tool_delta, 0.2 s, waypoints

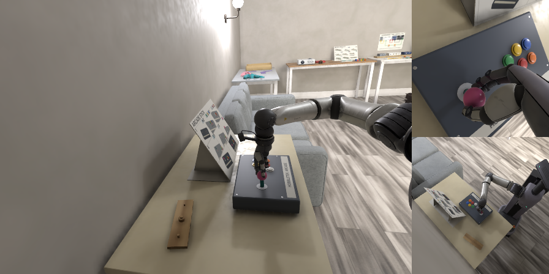R 159 445 716, 1 84 -55, -2 55 84, 27, tips 12 18 105, 21 57 106, 5 58 105, -8 35 48. Base. Camera 553, -3 37 93, 100 9 0

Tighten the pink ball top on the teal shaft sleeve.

R498500500500543566485t503513497i499494499m500495499r500501499 B500500500
